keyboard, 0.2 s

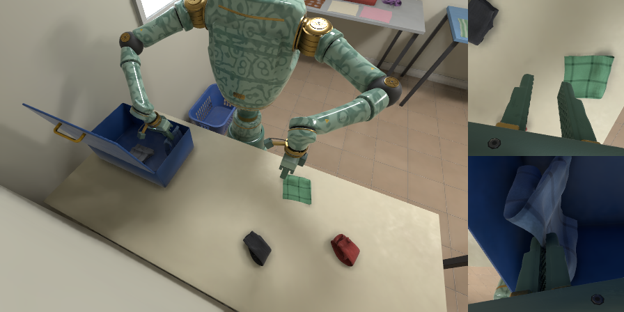R -297 812 657, 32 95 8, -88 26 40, 3. L 192 667 384, -4 100 -7, 42 8 91, 27. Base. Camera 960, 1 83 56, 100 -1 0

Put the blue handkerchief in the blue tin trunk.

R> a4 f8 w1 x2
